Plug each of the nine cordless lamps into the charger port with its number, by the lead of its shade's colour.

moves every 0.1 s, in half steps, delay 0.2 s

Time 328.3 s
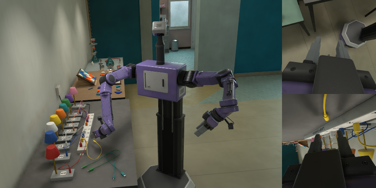C522 R405726626442558558429500430026e433635655 L562667526442576529539495592040e614618592

R494552506
R497542503
R499532503
R498520501
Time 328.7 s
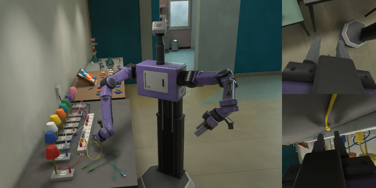C522 R404733628442557558429500430026e434640654 L562667526442577529539495592040e614618592

R500510500
hold
hold
R500500500500498500474
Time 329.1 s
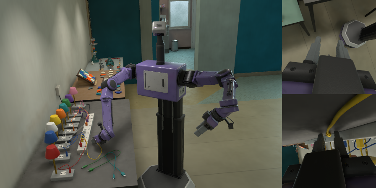C522 R404736628442558558429500430026e435644654 L562667526442576529539495592040e614618592

hold
hold
hold
R498498501
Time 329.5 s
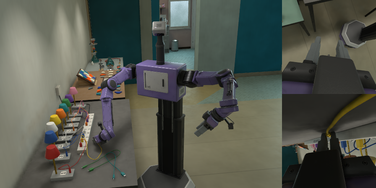C522 R404736628442558558430500429010e435644654 L562667526442576529539495592040e614618592

R500484500
R500468500
R500444500496502501500e482448508
R501428502494504500500
R501424502492506501500
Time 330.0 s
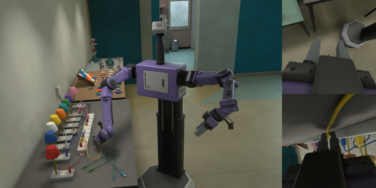C522 R404733628442558557430500429010e434642654 L562667526442576529539495592040e614618592

R500434500492506501500
R500456500
hold
hold
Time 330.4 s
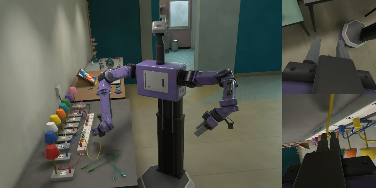C522 R404722628443560556428496431010e431631656 L562667526442576529539495592040e614618592

hold
hold
R500474500492504501500
R500446500484508501500e484448520
R497420499472516504500e475420538
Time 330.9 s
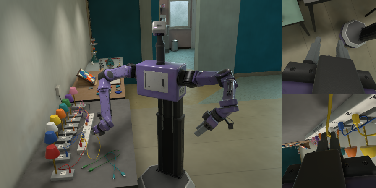C522 R404720628443560556427496431010e431628657 L562667526442576529539495592040e614618592

R496414499465520504500
R493418498461524503500
R489426499461526503500
R483438500461526503500
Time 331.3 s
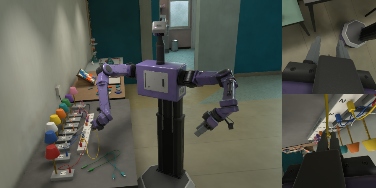C522 R404710627446566552423486438010e428618662 L562667526442576529539495592040e614618592

R477448502461528503500
R472458504460528501500e467462564
R464464506460528501500
R456472509460526499500
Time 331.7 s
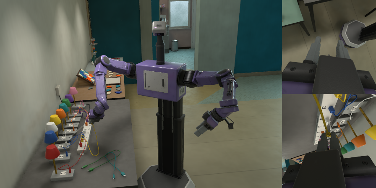C522 R401698627452577541415470457010e423604673 L562667526442576529539495592040e614618592

R451478511460526501500
R446484515460526501500
R440488517460526501500
R435490520460526501500e462500579
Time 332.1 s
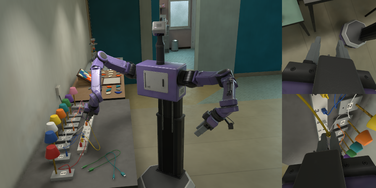C522 R395694628457585531410464475010e419601682 L562667526442576529539495592040e614618592

R429494522460526501500
R428496523460526501500
R428500523460526501500
R431504522460526501500
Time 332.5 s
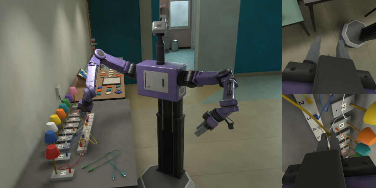C522 R383692632461591516408460501010e411601698 L562667526442576529539495592040e614618592

R435508520458524502500e472528579
R439512519458524502500
R443516518458524502500
R448522516458524500500
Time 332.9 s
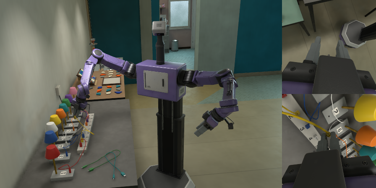C522 R373692635461592502410462521010e408603707 L562667526442576529539495592040e614618592

R453524512460524499500
R461530509459524497500
R468534507459526497500
R474542505460526495500e489548546
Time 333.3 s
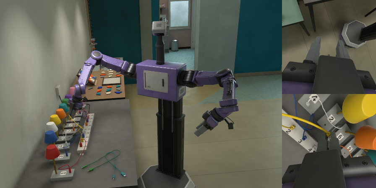C522 R364696638460591486414469541010e405609719 L562667526442576529539495592040e614618592

R481552500459526493500
R487572500461524492500
R490592497463522492500
R495606498470518493500
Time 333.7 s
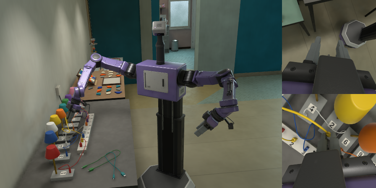C522 R359703638459586470422485561010e403618727 L562667526442576529539495592040e614618592

R499608498479512495500
R502588499488506496500
R502564499
R502534499
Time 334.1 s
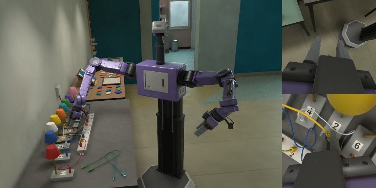C522 R358718638459582461428498570010e401624724 L562667526442577529539495592040e614618592

hold
hold
hold
hold
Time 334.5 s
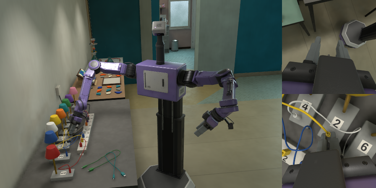C522 R358726638460582459429500570010e400627721 L562667526442577529539495592040e614618592

hold
hold
R501504502
R501506502
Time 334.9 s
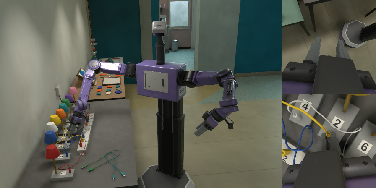C522 R358726638460582459429500570010e400627721 L562667526442577529539495592040e614618592

R500510500
R498510501
R500512500
R500516500
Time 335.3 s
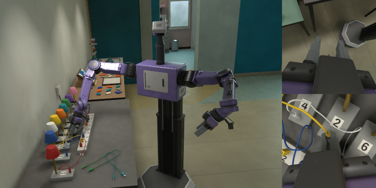C522 R358727638460582459429500570010e400627721 L562667526442577529539495592040e614618592

R500520500
R501526502
R501530502
R501534502
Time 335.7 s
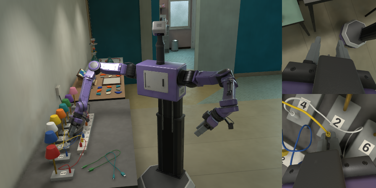C522 R358729638459581459429500570010e400628720 L562667526442576529539495592040e614618592

hold
hold
R501524502
hold
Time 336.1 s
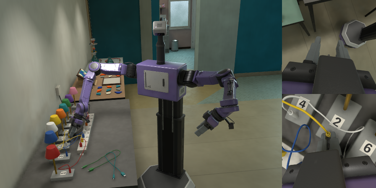C522 R358731638458580458429500571010e400630720 L562667527442576529539495592040e614618592

hold
R501514502
R501506502503500497530
R501504502
hold
R500498500501500497500
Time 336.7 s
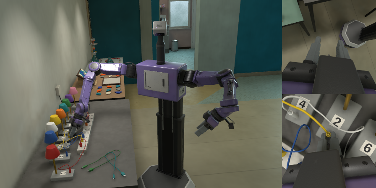C522 R358731638458581458429500571019e400630720 L562667526442576529539495592040e614618592

R503494503
R510478509 L496502501493504498500
R519458519 L489504499486508496500
R532426531503498501500 L481508500476516491500
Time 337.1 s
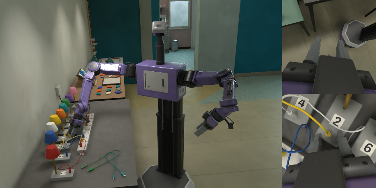C522 R358731638459582459429500571040e400629720 L562667526442577529539495592040e614618592

R543402540503494501500 L474510505469520490500
R551384537507486502500e533540637 L466512505464524487500
R553380524509478501500 L460514507462524488500
R543392502513466502500 L451516506459524487500
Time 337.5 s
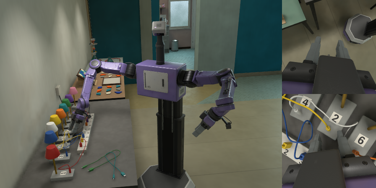C522 R363719643459582459428499570040e403629737 L558669526448582523547505588040e615616593

R528410482515458501500 L443520507460524488500
R514430466515454501500 L433520508460524488500
R503442461513454502500 L427522510460524488500
R500450464511452502500 L422520514460524488500
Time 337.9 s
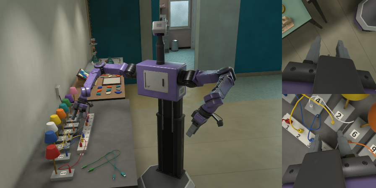C522 R370701644466584458417494555040e406635746 L550671528457590510560520578040e616615594

R500452470507452502500 L417520516460522488500
R501452478504450501500 L415518519462522488500
R502452487500450500500 L419518517464520489500
R502454495499450498500 L434514512471518491500
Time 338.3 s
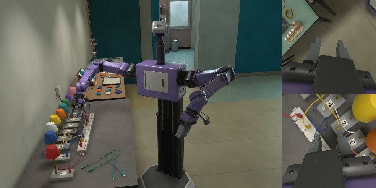C522 R370694638476586456406490533040e405628742 L539675529463593497570530565040e614612594

R505456502497452497500 L452512508479512495500e478490493
R506458511496452495500 L474506505
R508462516495452493500 L489504504496502499500
R505464521495452491500 L498500501
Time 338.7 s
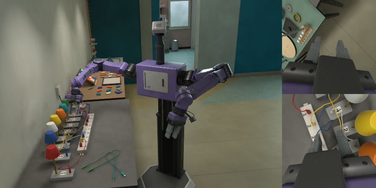C522 R370686637489587451401491506040e405628742 L527677532467593484578536551040e609608593

R505466521494452489500
R502466523494452487500
R499466522494452487500
R496464518495452487500
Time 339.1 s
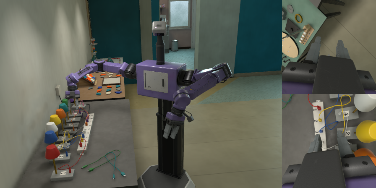C522 R371680640507585448402495479040e405629743 L526678532468593482578537550040e609609592

R493466517495452487500
R491466516495452487500
R486468515494454487500
R484470514494454489500
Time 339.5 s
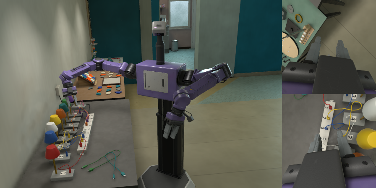C522 R370674644530582451413502450040e404623737 L526678532468593482578537550040e609609592

R481472511494458489500
R486478507495466493500
R491484503496476495500
R496492501497486497500
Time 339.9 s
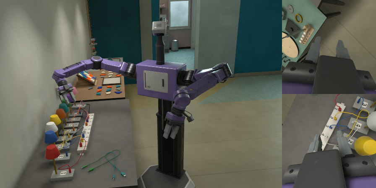C522 R368670646545579458427505432040e402620729 L526678532468593482578537550040e609609592

hold
hold
hold
hold
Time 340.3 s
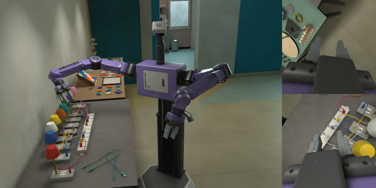C522 R367668646551577461435505424040e402619723 L526678532468593482578537550040e609609592

B501500496
B505500485
B510500468
R497502503 L496500499 B516499450
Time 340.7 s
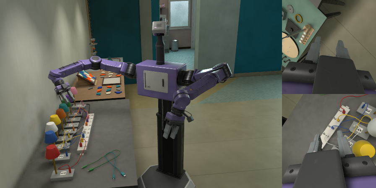C522 R367667647551577461435505424040e402619723 L525678532467593482579537550040e608609592

B520499434
R493504505 L492500501 B523498425
R495502504500502500500 L494500502 B524498419
L497498503500502500500 B524498418
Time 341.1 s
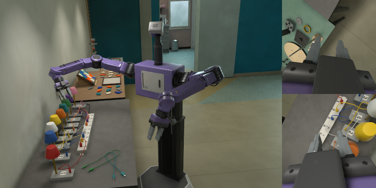C522 R358667664546577455426505433040e402619732 L500678529465593487584537539040e593609580

B523498423
B521498432
L502500499 B517498445
B512499461
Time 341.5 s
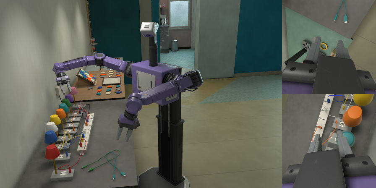C522 R348668694535577446413505451040e406619752 L460677532463593495591537520040e562609563

R504498499 L506500498 B506499480
R505496496500498500500 L508498499
L509498497
L508498497500498500500
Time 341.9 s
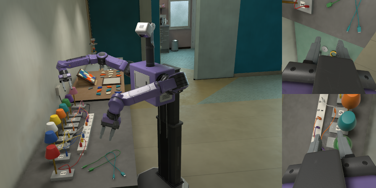C522 R346668708530576443409505459040e411619762 L442678536463593498592537511040e542609556

hold
R497502499
hold
hold
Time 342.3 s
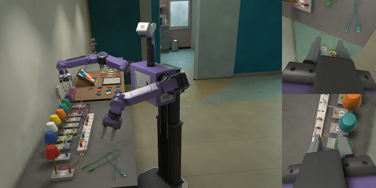C522 R346667707530577443409505458040e410619761 L443678536463593498592537512040e543609556

L502500499
hold
hold
hold
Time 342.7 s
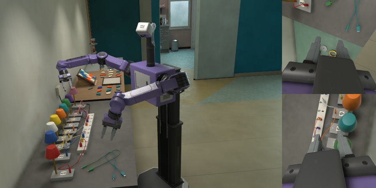C522 R347667706530577443409505458040e410619761 L443677536463593498592537513040e543608556

hold
L488504508494504500500 B500500500
L475508519485508501500
L454516533473516503500
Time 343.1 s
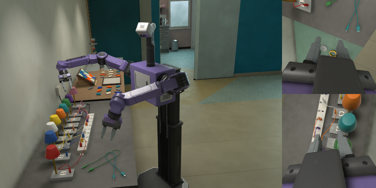C522 R346668707530577443409505458040e410619761 L443678536463593497592537512040e543608556

L439522542465522504500
L431528545461526503500
L433530544459528504500
L437534539459528504500e429480520
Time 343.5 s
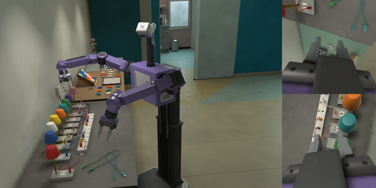C522 R346668707530577443409505458040e410619761 L434681542461591485592538496040e535604558

L445536536459528504500e431484522
L449538530459528504500e433492521
L454540526459530504500
L460544520459530504500
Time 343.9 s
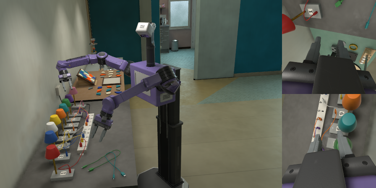C522 R346668706530577443409505458040e410619761 L425687547457585471589536472040e523601562

L465546516461532503500
L470548512461532503500
L476550510461532503500
L481554507461530503500
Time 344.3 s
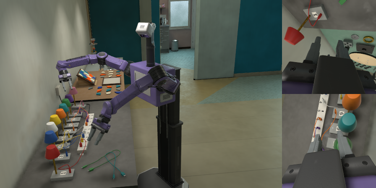C522 R346668707530577443409505458040e410619761 L419693550450578462583529453040e516602564

L484558503460530501500e468554488
L485568501460530501500
L487580498460528499500
L491598499464524500500
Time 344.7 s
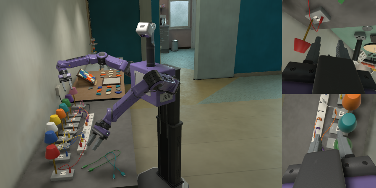C522 R346667707530577443409505458040e410619761 L416702551443568455573517434040e509608564

L495606498470520500500
L497594499481514500500
L500568500
L502538499
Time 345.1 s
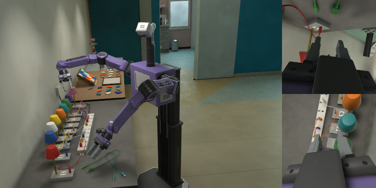C522 R346668707530577443409505458040e410619761 L414718551437559450563502422040e502620563

L502516499498500501500
hold
hold
hold
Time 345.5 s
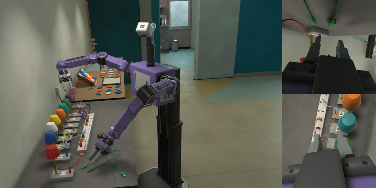C522 R346668707530577443409505458040e410619761 L414725551435557450561500421040e499627563

L497520497504502494491
L494540494507502489500e487518506
L493554492509502489500
L494554494507502489500
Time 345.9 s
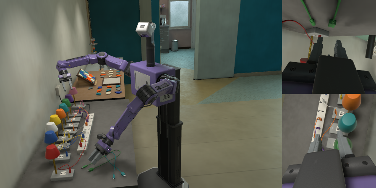C522 R346668707530577443409505458040e410619761 L414726551436559451561500421031e499628563

L496544495
L499532498
L500518500502500499500
L500508500
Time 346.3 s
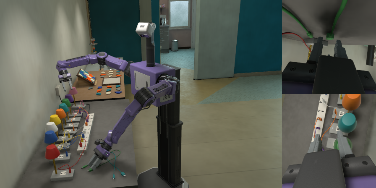C522 R346668706530577443409505458040e410619761 L413735550439564453560500420031e496632565

L500504500
hold
hold
hold
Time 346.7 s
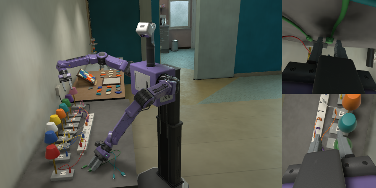C522 R346668707530577443409505458040e410619761 L413737550439564454560500420031e495634565

L500498500500500500469
hold
hold
hold
L501488502
